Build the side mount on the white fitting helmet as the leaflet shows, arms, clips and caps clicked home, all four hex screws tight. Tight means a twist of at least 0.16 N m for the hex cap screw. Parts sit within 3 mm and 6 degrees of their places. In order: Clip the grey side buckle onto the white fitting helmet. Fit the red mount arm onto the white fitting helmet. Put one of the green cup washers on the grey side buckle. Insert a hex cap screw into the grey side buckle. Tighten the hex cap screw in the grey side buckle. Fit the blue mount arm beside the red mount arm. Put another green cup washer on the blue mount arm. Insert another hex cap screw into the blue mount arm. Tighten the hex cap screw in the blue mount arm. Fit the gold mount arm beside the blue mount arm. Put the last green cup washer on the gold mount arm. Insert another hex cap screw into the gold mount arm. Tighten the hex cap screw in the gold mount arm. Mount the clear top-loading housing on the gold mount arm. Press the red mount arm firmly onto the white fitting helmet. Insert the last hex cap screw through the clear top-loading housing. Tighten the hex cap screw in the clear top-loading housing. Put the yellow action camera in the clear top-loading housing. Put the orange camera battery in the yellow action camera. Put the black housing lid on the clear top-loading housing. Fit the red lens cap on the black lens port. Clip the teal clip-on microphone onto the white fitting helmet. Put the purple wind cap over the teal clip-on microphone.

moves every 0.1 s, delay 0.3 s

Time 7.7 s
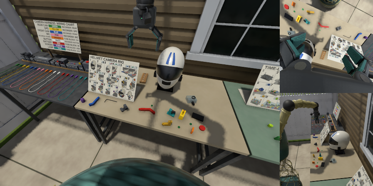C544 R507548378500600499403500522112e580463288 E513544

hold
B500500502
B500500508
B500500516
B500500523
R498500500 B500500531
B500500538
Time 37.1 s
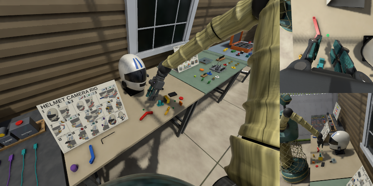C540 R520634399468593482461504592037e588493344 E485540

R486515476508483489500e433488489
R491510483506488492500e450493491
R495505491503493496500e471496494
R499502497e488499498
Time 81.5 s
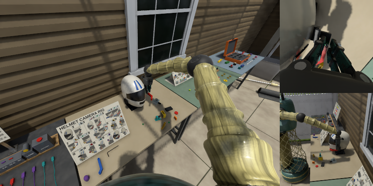C540 R521673471500600500584500554016e575561377 E485540

hold
hold
R500499500500508500500
R502499501500524500500
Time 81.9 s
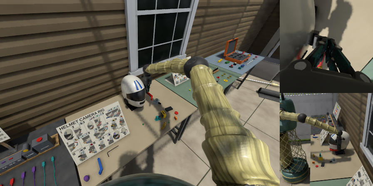C540 R520673473500600500583500555007e571563378 E485540

R504499501500538500500
R505499501501547500500
R506499500501552500500
R506499499500552500500e494488499
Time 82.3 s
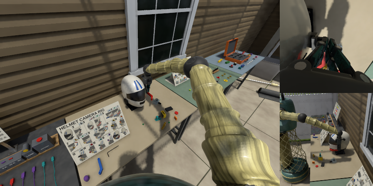C540 R520673473500600500591500541006e571563378 E485540

R506499498500552499500e491486499
R505499496500552499500e492486499
R505499495500552499500
R505499494500551499500
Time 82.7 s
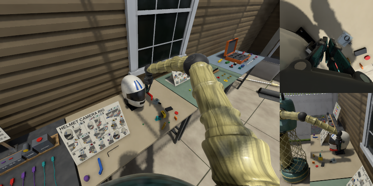C540 R523673473499600500594501467006e570559378 E485540

R504499494500551499500
R503499493500552499500
R501499492500553499500e485484498
R500499492500554500500e482483498
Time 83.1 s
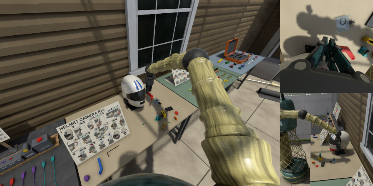C540 R525673471500600501533501406006e567553377 E485540

R499499492499553500500
R498499493499550499500
R497499493499545499500
R498499494500532499500
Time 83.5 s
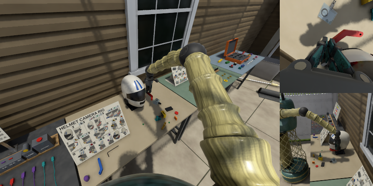C540 R525673468499600501454500411006e561547376 E485540

R500499496499515500500
R501499497499504500500
hold
hold
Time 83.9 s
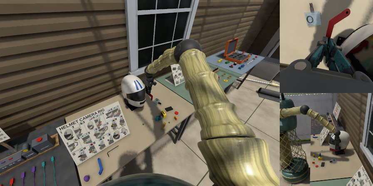C540 R523673467500600501415500448006e554543375 E485540

R502498498499482499510
R504498500499464499500
R505499502499454500500e523513502
R504499504500448500500e527516502
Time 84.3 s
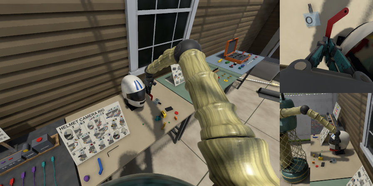C540 R524673467500600500414500448006e554543376 E485540

R502500506500447500500
R500500507500447500500
R499501506500449500500
R498499505500449500500
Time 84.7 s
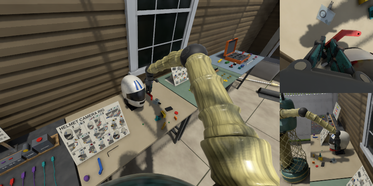C540 R525673469500600500470500405017e563548377 E485540

R497500505500449500500
R496500505500449500500
R495501504500449500500
R494499503500448500500e502509501
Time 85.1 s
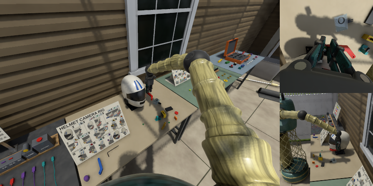C540 R525673472500600500547500411017e569555377 E485540

R493499502500448500500e500508501
R492500500500449500500
R493500499500449500500
R494500499500453500500
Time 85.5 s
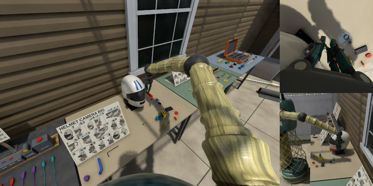C540 R523673473500600500592500461017e571561378 E485540

R495500497500461500484
R498499498500490500500
R502499500500523500500
R504499501500542500500
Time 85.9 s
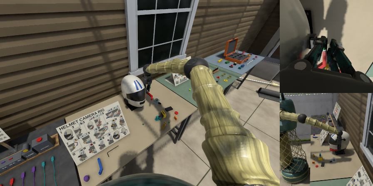C540 R520673474500600500594500535016e572564378 E485540

R506499500500550500500
R506499499501551500500e496489500
R506499498501551500500e495487500
R505499496500552500500e494487500
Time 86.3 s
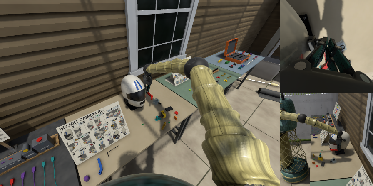C540 R521673474500600500600500507006e572564378 E485540

R505499495500552499500
R504499494500551499500
R503499494500551500500
R502499493500552500500
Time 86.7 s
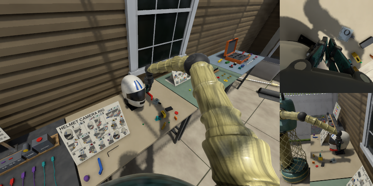C540 R524673473499600500575501434006e570559378 E485540

R501499493500552499500
R499499493500552499500
R498499493500552500500e484485499
R497499493500552500500e480484498
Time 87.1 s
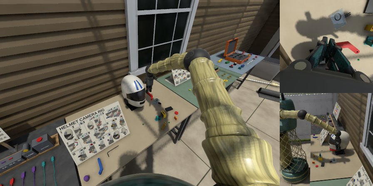C540 R525673470500600501506501400006e568553377 E485540

R496499494500545499500e483488498
R497499496500535499500e486493499
R497499496499527500500e479491498
R498499497500515500500e481492499
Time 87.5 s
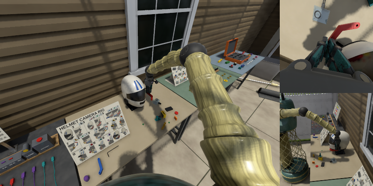C540 R524673468500600501433500425006e562547376 E485540

R499499498500505499500
hold
hold
R502498500500482500510
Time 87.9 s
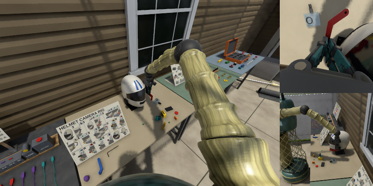C540 R523673467500600500413500451006e555543376 E485540

R503498502500464500500
R503499503499454500500e524514502
R504500505499448499500
R503500507500447500500
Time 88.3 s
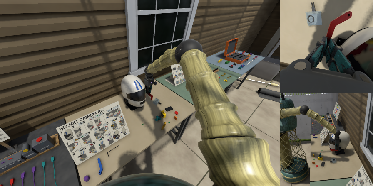C540 R524673467500600500422500437016e556544376 E485540

R500500507500448500500
R500500506500449500500
R498499505500448500500
R497500505500448500500
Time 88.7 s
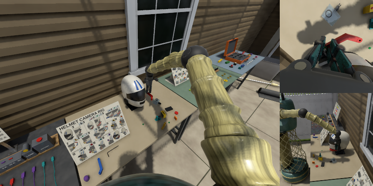C540 R525673470500600500488500401017e565550377 E485540

R495500505500449500500
R495500504500449500500
R494499503500448500500
R494499502500449500500
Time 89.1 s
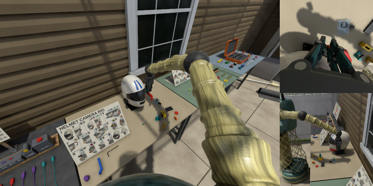C540 R524673472500600500563500422017e569557378 E485540

R493500500500449500500
R493500500500449500500
R494500498499453500500e500506501
R495500497499462500484
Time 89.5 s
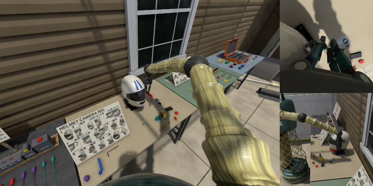C540 R522673474500600500599500490017e571562378 E485540

R497499499500490500500
R502499501501522500500
R504499501501542501500
R506499500500549500500
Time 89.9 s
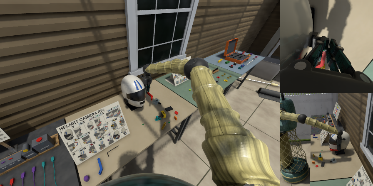C540 R520673473500600500587500549008e572565378 E485540

R506499499500552500500
R506499498500552500500
R505499497500551499500e494488499
R504499496500551499500e492485499
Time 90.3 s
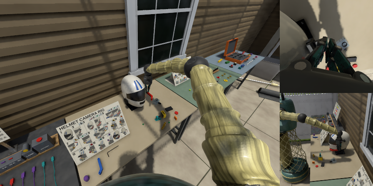C540 R522673474500600500599500487007e572563378 E485540

R503499495501551499500e493484499
R503499494501552499500e493485499
R502499493500551500500e492486499
R501499493500551500500
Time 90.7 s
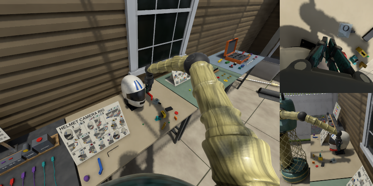C540 R524673472500600500561500421007e570558378 E485540

R499499493500551499500
R498499493500553499500
R497499493500553500500
R496499495500544500500
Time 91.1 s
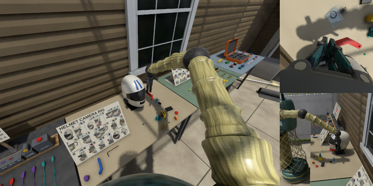C540 R525673470500600500487500401007e567552377 E485540

R497499496500533499500
R497499497500528499500e476489499
R498499498500518500500e476489498
hold
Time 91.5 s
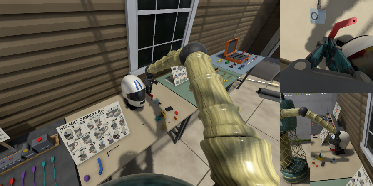C540 R524673467500600500425500434007e562546376 E485540

hold
hold
R502498501500483500510
R503498502500465499509
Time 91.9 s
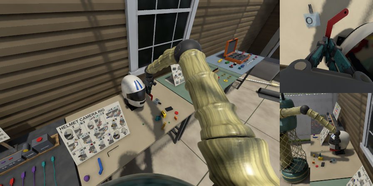C540 R524673467500600500413500451007e555543376 E485540

R504499504500454499500e523513502
R504500505499449500500e527519503
R503501506499447500500
R501500507500447500500
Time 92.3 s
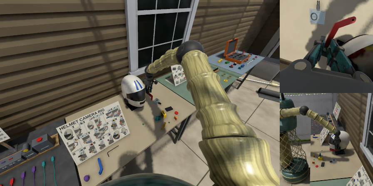C540 R524673468500600500428500431018e557544376 E485540

R498500506500449500500
R497499505500448500500
R497500505500449501500
R496500505500449501500
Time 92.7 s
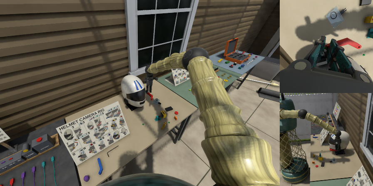C540 R525673471501600500509500400016e566552377 E485540

R495500504500449500500
R494499503500449500500
R493500501500449500500e501507500
R493500500500449500500
